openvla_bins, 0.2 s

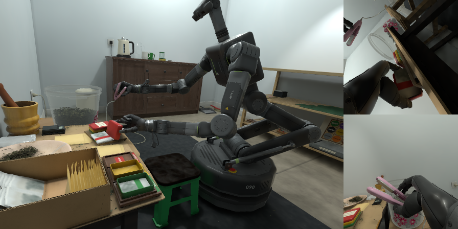R -343 -144 1190, -39 61 -69, -74 -65 -16, 36, tips 15 19 124, 24 72 126, 6 70 125, -10 41 61, -22 40 55. L -260 63 864, -74 7 -67, 66 28 -70, 89, tips 14 5 124, 24 -100 126, 7 -98 126, -10 -43 56, -22 -42 51. Base. Camera 379, 8 -96 -28

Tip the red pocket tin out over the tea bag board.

128 128 128 128 128 128 57 128 128 128 128 128 128 128 128 128 128 128 128 128 128 128 128 128 128 128 128 128 197 128 128 128 128 128 128 128 128 128 128 128 128 128 128 128 128 128 128
